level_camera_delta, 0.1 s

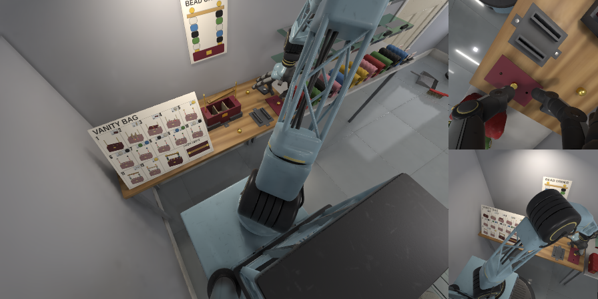R 282 691 755, -3 100 1, -89 -3 46, 27, tips 0 -27 176, 30 124 157, 0 24 178, -30 125 157. Camera 799, 0 86 51, 100 0 0

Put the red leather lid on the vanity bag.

R524524509500480501501t500500500i500500500m500500500r500499500
